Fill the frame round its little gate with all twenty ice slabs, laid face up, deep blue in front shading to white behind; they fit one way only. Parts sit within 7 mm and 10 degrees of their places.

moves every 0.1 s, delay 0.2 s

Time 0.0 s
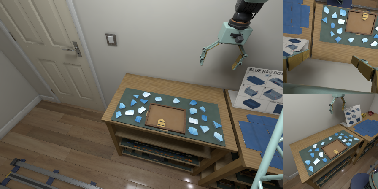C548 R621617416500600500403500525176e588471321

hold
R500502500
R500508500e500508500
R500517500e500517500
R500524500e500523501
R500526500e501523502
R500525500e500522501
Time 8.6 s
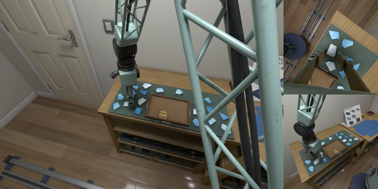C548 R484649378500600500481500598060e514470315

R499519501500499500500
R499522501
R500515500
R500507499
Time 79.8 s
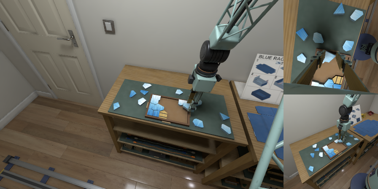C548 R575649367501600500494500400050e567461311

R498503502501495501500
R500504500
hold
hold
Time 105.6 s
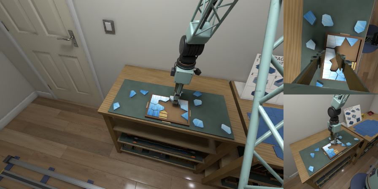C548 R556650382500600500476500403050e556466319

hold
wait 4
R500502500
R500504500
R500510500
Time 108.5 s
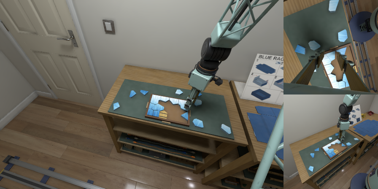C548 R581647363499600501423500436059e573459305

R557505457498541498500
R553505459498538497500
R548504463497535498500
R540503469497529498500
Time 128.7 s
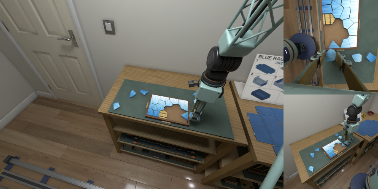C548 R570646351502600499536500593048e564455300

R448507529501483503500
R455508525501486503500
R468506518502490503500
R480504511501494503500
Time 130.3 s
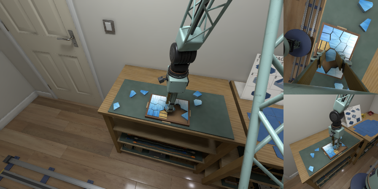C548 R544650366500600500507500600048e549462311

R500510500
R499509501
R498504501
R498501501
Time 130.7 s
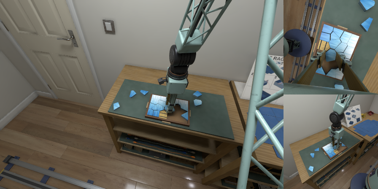C548 R544654366500600500507500600048e548464314

hold
hold
hold
R500500500500499500510
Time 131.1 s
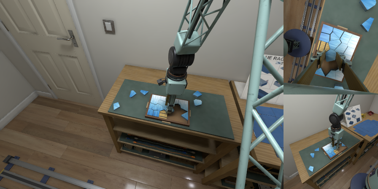C548 R543654366500600500507500600048e548464315

R500500500500499500505
R500500500500500500500
hold
hold
hold
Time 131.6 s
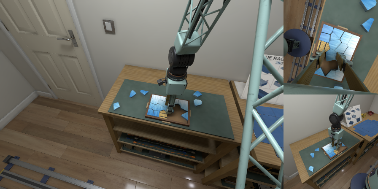C548 R543654366500600500507500600054e548464315

R500496500
R500488500
R503483502500496500513
R509483506500490500500
R517488512500481500500
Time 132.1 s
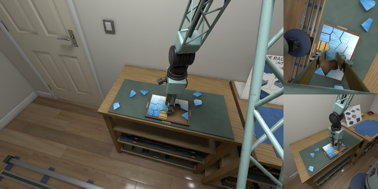C548 R543651367500600500506500600054e548461311

R526494516499472500500
R531499520500467500500
R532501521500465500500
R532500521500465499500
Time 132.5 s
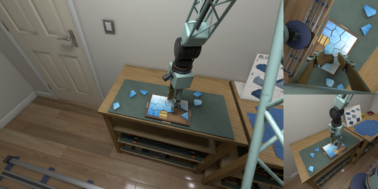C548 R551647372500600500474500597067e555462312

R533501521500465499500
R533501521501464499500
R533500521501464499500
R532502521501464499500
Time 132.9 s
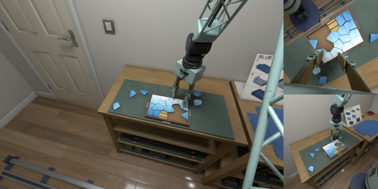C548 R565647381499600499430500571067e563465316

R532503521501465498500
R533503521502465498500
R533504522501464499500
R534505521501463499500
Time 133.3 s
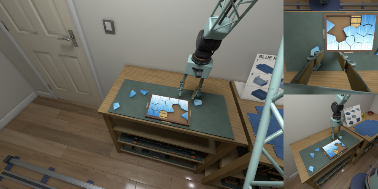C548 R579648389499600499404499526067e571469321

R533504521501464499500
R532503520502465499500
R526502517501472498500
R517501511501482498500
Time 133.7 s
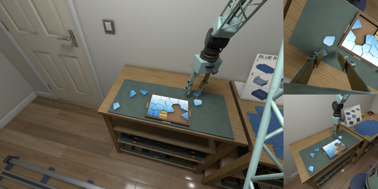C548 R594649399498600499405498467067e579474326

R508500506501491498500
R503500502501496499500
hold
hold
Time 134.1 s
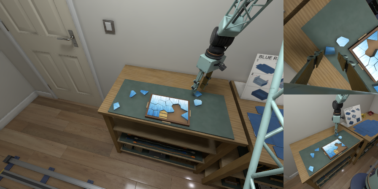C548 R599650403499600499413499451067e581476328

hold
hold
hold
R500509500500501500500
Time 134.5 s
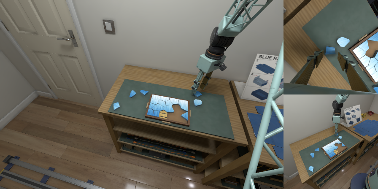C548 R599650402500600500413500451067e581475328

R500518499
R500521500500501500500
R500515499
R500508500
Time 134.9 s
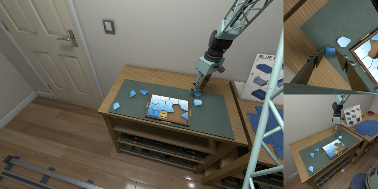C548 R599655402500600499412499452067e582478331

hold
hold
R500500500501500500482
hold
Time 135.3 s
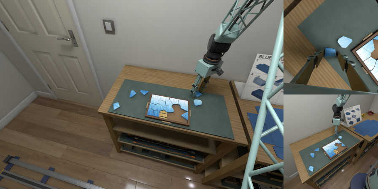C548 R599657402500600500412500452067e582479332

R500500499500500500500
hold
hold
hold
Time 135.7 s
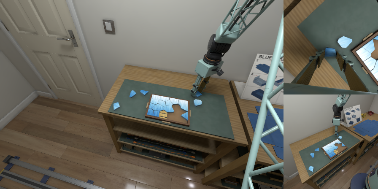C548 R599657402500600500412500452054e582479332

hold
R500500500500500500493
R500500500500500500504
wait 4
R500488500
R499477499500501500500
R494471495500507500500
R488477490500515500500
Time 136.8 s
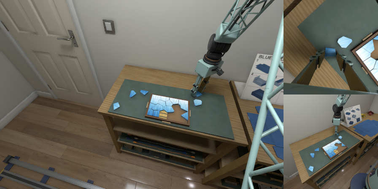C548 R599654402500600500412500452054e581476329

R480486481499526500500
R474495475499533500500
R471501473499537501500
R472500473499537501500
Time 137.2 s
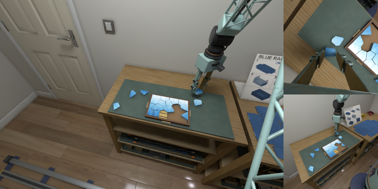C548 R591646395501600501401501485054e576470322

R472499473499537501500
R472500473499537501500
R472500473499537501500
R472501473499537502500
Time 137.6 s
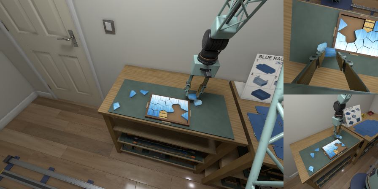C548 R581646385501600501405501532054e569465316

R472502474499536502500
R472503473499536502500
R472503473499537501500
R473504474499537501500
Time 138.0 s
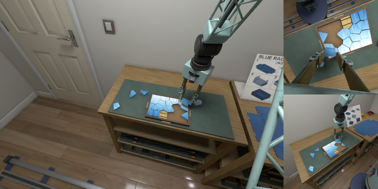C548 R568647372501600501441500580054e562461311

R473504475499536502500
R473504474499535502500
R473503474499535502500
R477502478499530501500
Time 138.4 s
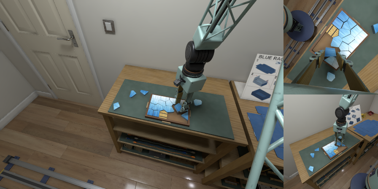C548 R558649363501600501483499599054e556459307

R484501484499522501500
R491501491499512502500
R496503497
R499503500499501501500
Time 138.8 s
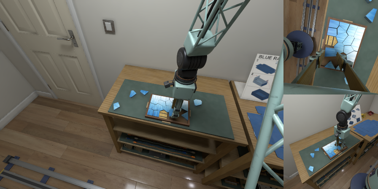C548 R549649354501600501522499597054e551458305

hold
hold
hold
hold
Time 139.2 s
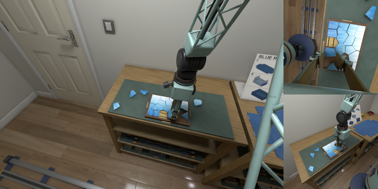C548 R549650354500600500524500597054e551458306

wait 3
R500502500
R500504500
R500507500
R500509500
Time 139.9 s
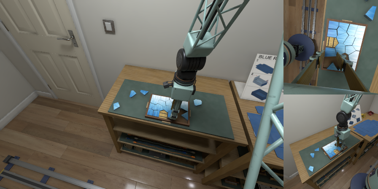C548 R549651354500600500524500597054e551459307

R499509500
R498505500
R498501500
hold
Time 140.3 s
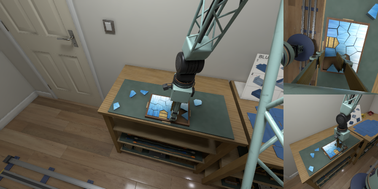C548 R548654354500600500524500597054e551460310

hold
R500500500500500500510
R500500500500500500505
hold
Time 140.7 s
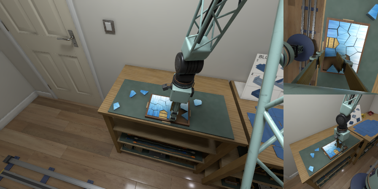C548 R548654354500600500524500597055e551460310

hold
R500499500
R500492500
R499485501500499500504
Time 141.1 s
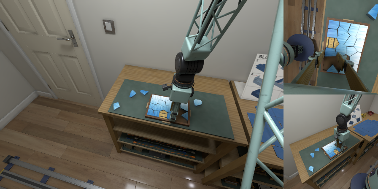C548 R548654354500600500524500597059e551460310

R494482506500496500500
R488485515500491500500
R478491528500484500500
R469497539500477500500
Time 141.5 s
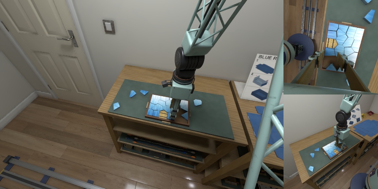C548 R545648357500600500518500598063e550457304

R463501545499473500500
R462501546500472500500
R462502547501471501500
R461504547501471502500
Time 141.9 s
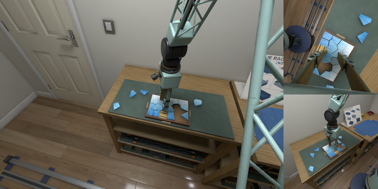C548 R531647374501600499481501598063e541463312

R461505548501472502500
R462506547502472502500
R466506543502474502500
R471505536502478502500
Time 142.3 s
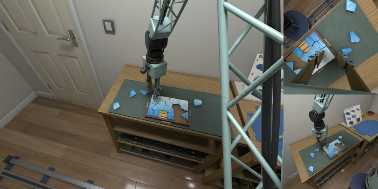C548 R514649396501600498439502579063e532472324

R478503527502485502500
R487501517502491501500
R495500507502496501500
hold
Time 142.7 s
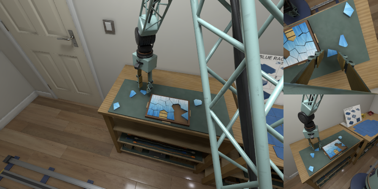C548 R506649406501600498425502566063e527478330

R500500500
R500500500501500501500
hold
hold
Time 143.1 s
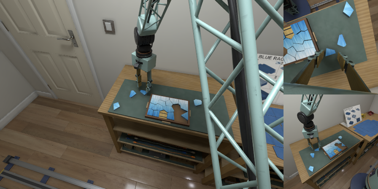C548 R506649406500600500424500566063e527478330

hold
R500510500
R500519500
R500522500
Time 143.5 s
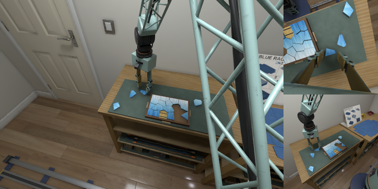C547 R506650406500600500424500566063e527478331

R500515499
R500508499
hold
hold
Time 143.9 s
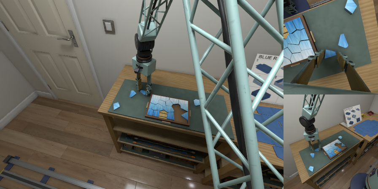C548 R506658406500600500424500566063e526482334

R500500500500500500483
hold
hold
hold
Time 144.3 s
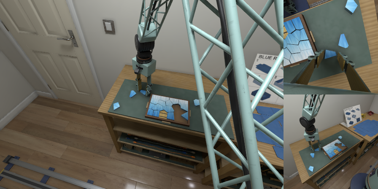C548 R506658406500600500424500566052e526482334

hold
R500499500500500500493
R500499500500500500504
hold
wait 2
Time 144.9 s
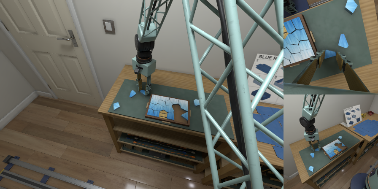C548 R506657406500600500424500566052e526482334

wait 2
R500489500
R500477499500498500500
R505471495500492500500
R510477490500484500500
R517487482499474500500
